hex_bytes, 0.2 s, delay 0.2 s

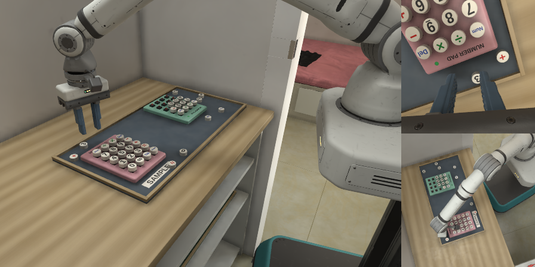R -267 404 695, 1 100 0, -72 1 -69, 30. Base. Camera 482, 2 51 86, 100 -4 0

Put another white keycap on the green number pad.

7D98838D37FC8035DCBAC800800800
